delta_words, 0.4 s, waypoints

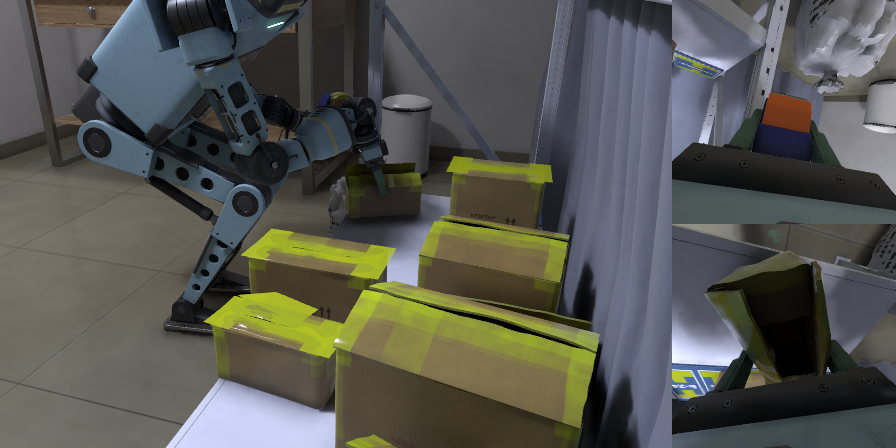R 116 503 1421, 29 96 4, -12 0 99, 84. L -12 447 1686, 83 47 29, -32 0 95, 58. Base. Camera 899, 0 40 92, 100 0 0

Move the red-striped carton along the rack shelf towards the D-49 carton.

R left 27 up 3 near 7 cw 14 close 2 L up 1 tipaway 0 close 9
